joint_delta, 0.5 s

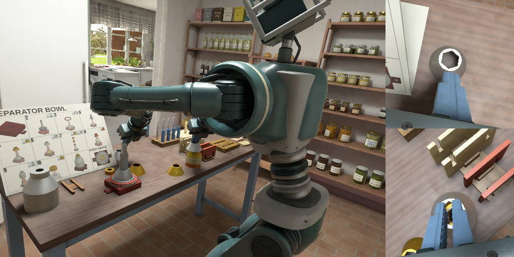R joints 88 18 -108 125 -126 103 138, 383 -83 118, 51 -28 -81, -48 -88 0, 9. L joints 83 32 -104 91 -132 57 73, 594 132 76, 57 -3 -82, -6 -100 0, 0. Torso joints 353. Base. Camera -257 727 470, 61 -74 -28, -75 -65 10

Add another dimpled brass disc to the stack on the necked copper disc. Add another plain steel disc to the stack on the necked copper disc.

R486492462490473478519502 L503501501502502502499504 T498 B500500500
